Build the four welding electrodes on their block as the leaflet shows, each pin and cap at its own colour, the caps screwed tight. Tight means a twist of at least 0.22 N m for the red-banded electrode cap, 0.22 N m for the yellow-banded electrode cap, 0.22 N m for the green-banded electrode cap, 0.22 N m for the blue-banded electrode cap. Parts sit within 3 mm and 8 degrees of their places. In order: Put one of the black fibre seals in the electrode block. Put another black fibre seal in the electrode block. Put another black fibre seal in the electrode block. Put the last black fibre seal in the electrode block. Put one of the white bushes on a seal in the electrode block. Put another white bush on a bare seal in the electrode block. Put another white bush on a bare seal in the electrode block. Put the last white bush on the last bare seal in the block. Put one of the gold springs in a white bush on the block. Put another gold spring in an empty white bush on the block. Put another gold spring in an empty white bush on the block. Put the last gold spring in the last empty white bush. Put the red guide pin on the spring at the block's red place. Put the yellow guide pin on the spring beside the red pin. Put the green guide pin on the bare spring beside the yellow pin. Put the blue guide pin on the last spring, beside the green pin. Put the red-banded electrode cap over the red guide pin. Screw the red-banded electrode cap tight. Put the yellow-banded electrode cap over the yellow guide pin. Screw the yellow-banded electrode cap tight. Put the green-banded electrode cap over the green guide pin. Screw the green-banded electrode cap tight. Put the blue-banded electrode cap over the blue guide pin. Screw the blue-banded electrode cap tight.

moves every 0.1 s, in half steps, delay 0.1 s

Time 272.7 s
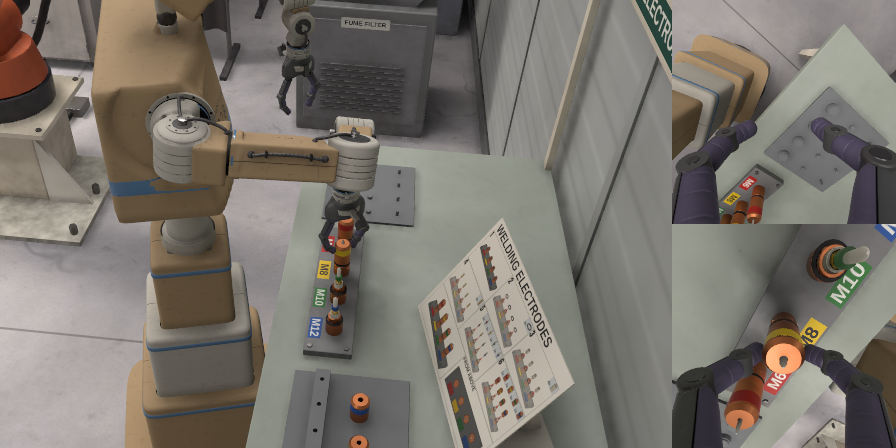C542 R516786555500600500408500460033t500475646i500524646e514692508 L486757655500600500579500562049t500533646i500467647e457664694

R497498497500610500500
R497498499500610500500e500500504
R499498498500614500500i500485496
R497498497500612500500e500498500
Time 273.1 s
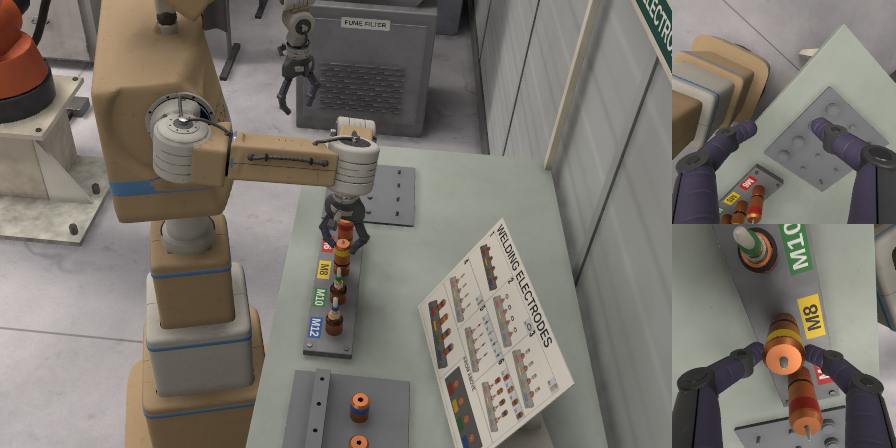C542 R516786555500600500413500549032t500475646i500524646e514693507 L486757655500600500579500562049t500533646i500467647e457664694

R497498497500612500500
R499498498500610500500t500510497i500486496e500496500
R498498496500610500500t500509497i500487496
R497498497500612500500t500508498e500498500
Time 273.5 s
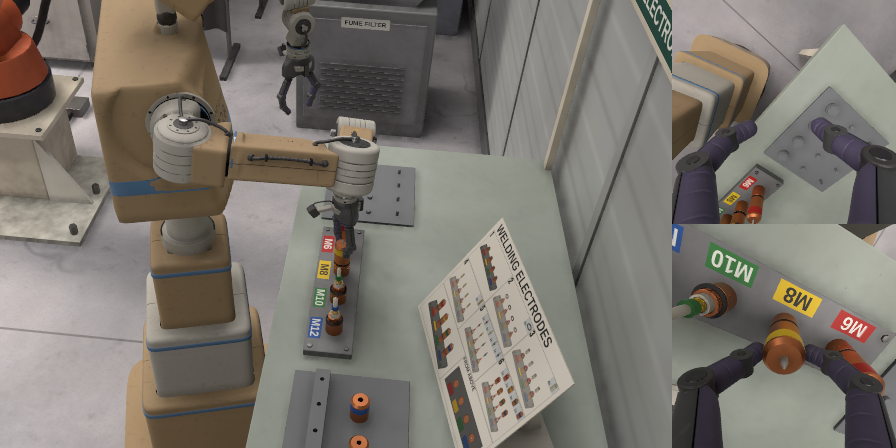C542 R516786555500600500478500598032t500475646i500524646e514694507 L486757655500600500579500562049t500533646i500467647e457664694

R498498496502612499500i500488497e501498502
R498498496502610499500e501496502
R497498497500612500500
R497498497500610500500
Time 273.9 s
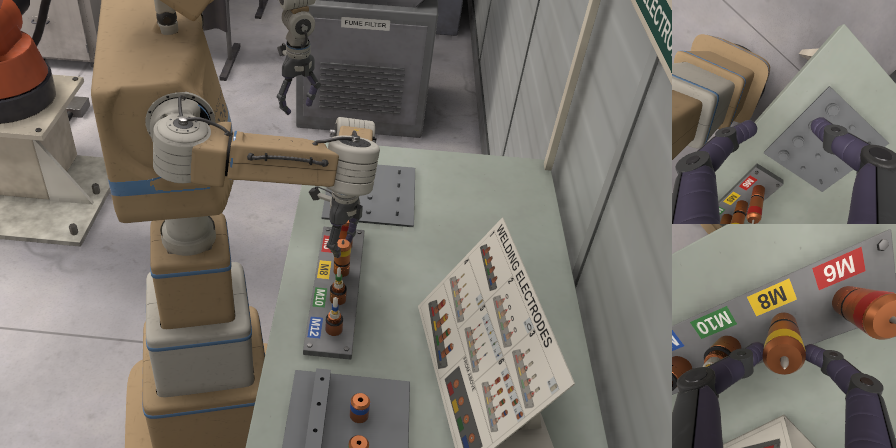C542 R516786555500600501550500587032t500475646i500524646e514693507 L486756655500600500579500562049t500533646i500467647e457664694

R499498498500596500500t500505499i500491498e497514499
R499498498500518500500t500502499i500497499
R497498497500436500500t500499500i500501500
R497498497500396500500t500497500i500503500
